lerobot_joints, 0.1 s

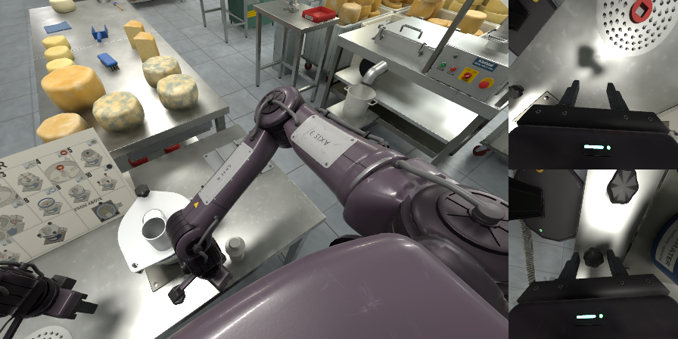R joints 80 12 -121 108 -61 -20 -106, 299 -26 23, 1 0 -100, 94 33 1, 52. L joints 87 60 -114 109 -65 -10 93, 406 278 81, 0 0 -100, 69 73 0, 52. Torso joints 786. Base. Camera 118 -39 710, 51 -34 -79, -55 -84 0
{"right_j1.pos": 79.6, "right_j2.pos": 12.3, "right_j3.pos": -121.3, "right_j4.pos": 107.7, "right_j5.pos": -60.6, "right_j6.pos": -20.1, "right_j7.pos": -106.2, "right_grip.pos": 47, "left_j1.pos": 86.6, "left_j2.pos": 59.9, "left_j3.pos": -113.9, "left_j4.pos": 108.5, "left_j5.pos": -64.5, "left_j6.pos": -10.0, "left_j7.pos": 93.4, "left_grip.pos": 47, "t1.pos": 785.9, "forward.pos": 0.0, "left.pos": 0.0, "turn_left.pos": 0.0}

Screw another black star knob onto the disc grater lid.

{"right_j1.pos": 79.6, "right_j2.pos": 12.2, "right_j3.pos": -121.2, "right_j4.pos": 107.4, "right_j5.pos": -60.6, "right_j6.pos": -19.9, "right_j7.pos": -106.3, "right_grip.pos": 12, "left_j1.pos": 86.6, "left_j2.pos": 59.9, "left_j3.pos": -113.9, "left_j4.pos": 108.5, "left_j5.pos": -64.5, "left_j6.pos": -9.9, "left_j7.pos": 93.3, "left_grip.pos": 47, "t1.pos": 785.9, "forward.pos": 0.2, "left.pos": 0.0, "turn_left.pos": 0.0}
